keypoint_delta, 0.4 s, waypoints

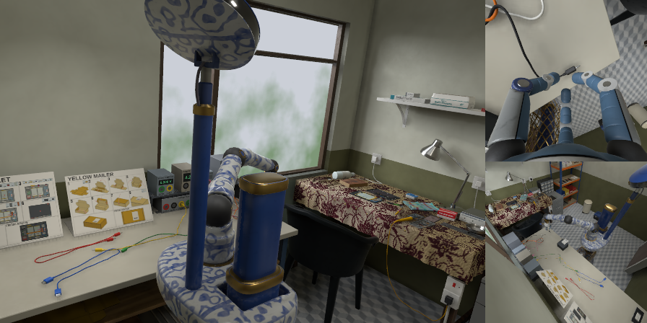R 211 726 1729, 11 99 4, 89 -8 -46, 24, tips 0 -20 147, 17 10 146, -17 10 146. Base. Camera 818, 2 26 97, 100 -9 0

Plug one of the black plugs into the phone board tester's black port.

R532529496486498498487502499t500500499i500500500m499500500 B500500500
